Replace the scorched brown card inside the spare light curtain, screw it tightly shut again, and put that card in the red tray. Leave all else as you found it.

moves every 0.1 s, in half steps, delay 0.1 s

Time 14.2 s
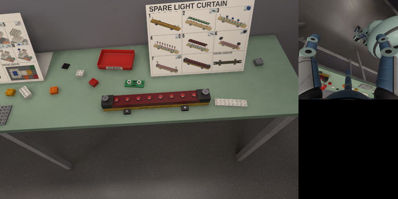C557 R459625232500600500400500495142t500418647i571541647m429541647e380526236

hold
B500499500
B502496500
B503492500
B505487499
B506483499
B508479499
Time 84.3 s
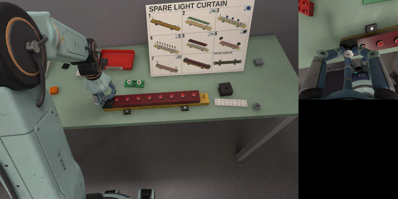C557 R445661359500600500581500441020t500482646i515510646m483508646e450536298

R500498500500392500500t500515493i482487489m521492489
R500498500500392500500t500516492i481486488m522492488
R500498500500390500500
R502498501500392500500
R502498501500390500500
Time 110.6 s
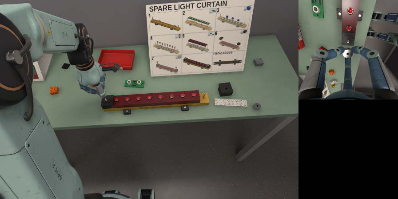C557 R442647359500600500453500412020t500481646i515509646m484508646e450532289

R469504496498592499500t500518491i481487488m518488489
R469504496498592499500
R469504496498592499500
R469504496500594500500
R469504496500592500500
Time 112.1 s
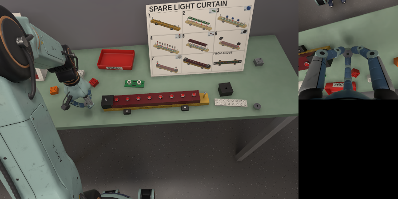C557 R425667357500600497425502566020t500481646i515508646m484508645e443540302

R500506500t500513494i488490493m511491494
hold
hold
hold
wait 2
R500508500503500499500
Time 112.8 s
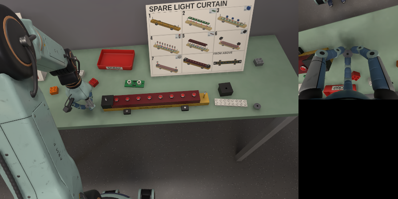C557 R425669357500600497424502566020t500481646i516508646m484508646e442541304

R500516500
R501520498
R501518498
R500512500
hold
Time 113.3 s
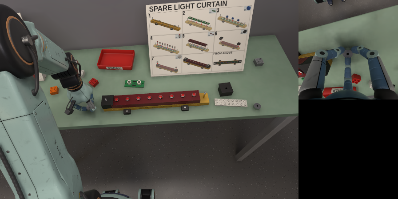C557 R425673357500600498424501566020t500481646i516508646m484508646e441542306

hold
hold
hold
Rt500507497i494494497m506496497
Rt500500499i499500500m501500500
Rt500498500i502501500m498501500
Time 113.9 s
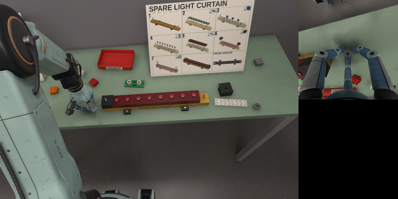C557 R425674357500600498424501566021t500481646i516508647m484508646e441543306

Rt500496500i503502500m496502500
Rt500496500i504502500m496502500
Ri503502500
Ri503502500m498502500
hold
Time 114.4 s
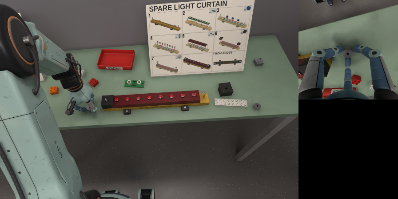C557 R425674357500600498424501566032t500475646i521511647m479511646e441543306

Rt500499501
Ri501501500m499501501
hold
Rm499501500
hold
R500494500t500489500i510506500m491506500
R500482500t500481500i516510500m484510500
R500466500
R501452498
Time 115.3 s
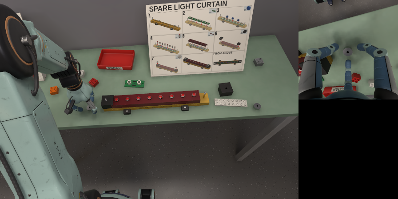C557 R425671357500600498425501566061t500460647i533519647m467519647e442542305

R500442500
R500440500
R504440501500504500500
R511442504500512500500
R522458511501526498500
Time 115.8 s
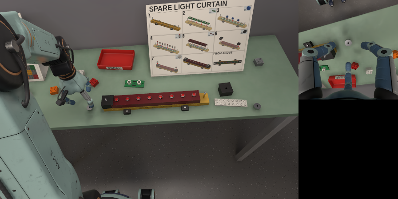C557 R425655357500600499426501567073t500455647i538522647m462522647e444536295

R536484518501542498500
R545506522500554500500
R551516524502560501500
R553516525503562499500
R551516524501558498500
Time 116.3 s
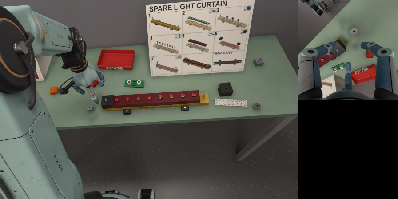C557 R437653362500600500465500594073t500455647i538522647m462522647e448535295

R540514518500546500500
R527508513502532501500
R513504505503518499500
R504502501
hold
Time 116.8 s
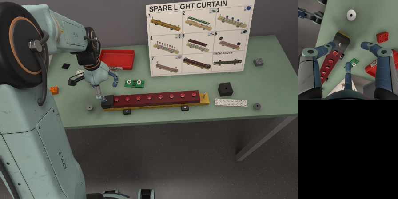C557 R445656366500600500497500600073t500455647i538522647m462522647e450537299

hold
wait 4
Rt500482499i492495501m507495501
Ri495497502m505497502
Rt500485499i495497502m505497502
Rt500492500i495497502m506497502
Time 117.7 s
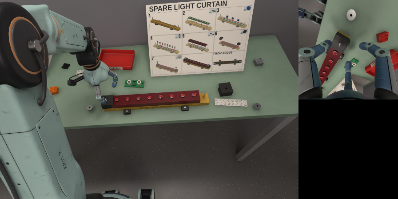C557 R444656366500600501496499600075t500442647i534520648m466520648e450537299

Ri495497502
Ri495497502m506497502
Ri493496500m506497501
Ri492495499m507496500
Ri491495499m508495499
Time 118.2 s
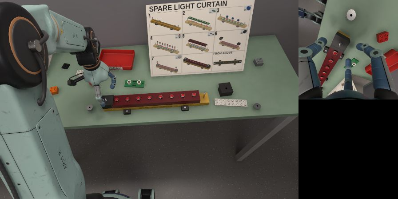C557 R444656366500600501496499600070t500434647i527516651m473516650e450537299

Ri492495499m508495499
Ri492495499m508495499
Ri491495498m508495498
R502502501i491495497m509495498
R501512503i492496497m509495497
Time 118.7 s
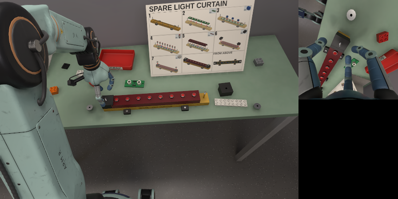C557 R444656366500600501496499600051t500434647i514508649m485509649e450537299

R500524504
R499536502m503498499
R500540500i499499500
R501538498
R501528496500500500500
